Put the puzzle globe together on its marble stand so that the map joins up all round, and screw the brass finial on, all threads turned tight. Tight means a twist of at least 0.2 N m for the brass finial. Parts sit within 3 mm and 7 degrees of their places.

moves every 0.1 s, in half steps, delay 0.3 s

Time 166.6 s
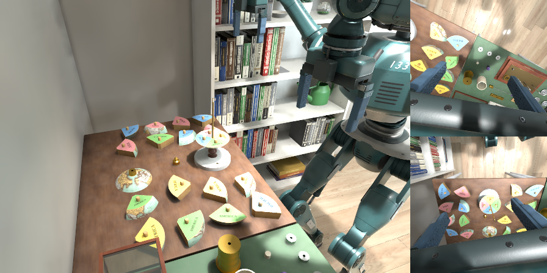C532 R535551481501600501552500414110e571516543 L561566373500600500552500415110e633524361

hold
B504501501
B515505502
B529510504
B543516506
B552519508
B557521509
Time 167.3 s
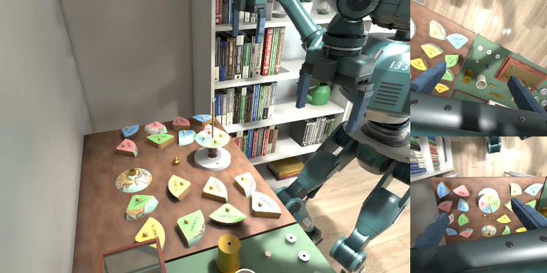C532 R533551478501600500552500415110e569516541 L559565370500600499552500415110e632524360

B557520509
B554519508
B545516506
B533512505
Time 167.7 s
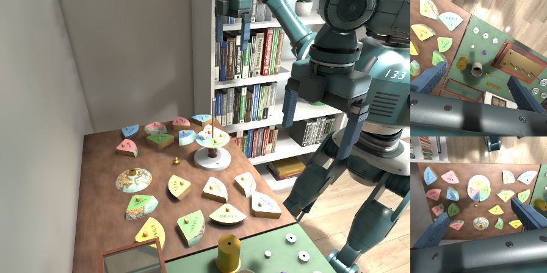C532 R518551456501600501554500416110e554516523 L546566349500600500554500416110e621524343

B519507503
hold
hold
hold
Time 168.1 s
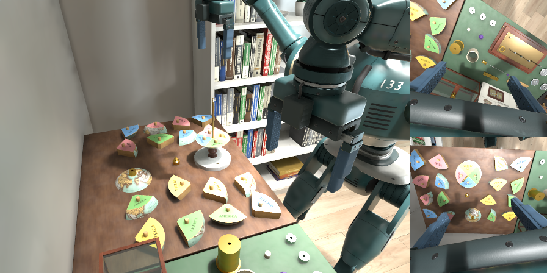C532 R506551439501600501556500417110e540516505 L536566333500600500556500417110e610524326

hold
hold
hold
hold
